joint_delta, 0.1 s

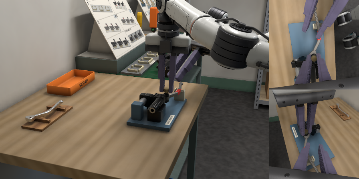R joints 57 54 -36 133 -107 77 23, 463 -116 102, 54 52 -67, 70 -72 0, 26. L joints 103 0 -84 64 -81 102 -36, 490 -36 88, 0 0 -100, -98 20 0, 17. Torso joints 205. Base. Camera 499 969 455, 8 -93 -35, -100 -9 0

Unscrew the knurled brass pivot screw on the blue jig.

R498500500500499499500500 L514501475499523485767493 T501
